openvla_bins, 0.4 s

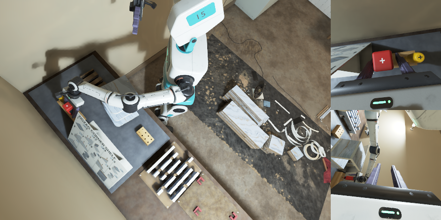R -156 -421 962, -7 94 -35, 18 -33 -93, 40. L -582 8 1141, -47 56 68, -68 -72 12, 70. Base. Camera 1317, 18 -33 -93

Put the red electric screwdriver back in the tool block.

128 128 128 128 128 128 79 134 116 95 128 128 128 139 128 128 128
